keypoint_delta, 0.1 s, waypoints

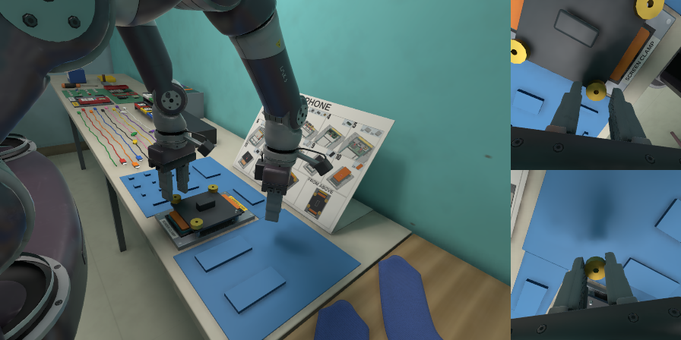R 66 350 492, 0 100 0, -22 0 -98, 25. L -165 355 558, -1 100 0, -56 0 -83, 36. Base. Camera 421, 3 46 89, 100 -8 0

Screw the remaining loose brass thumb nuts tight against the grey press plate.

R464500520484500475515500524 L500500500 B500500500
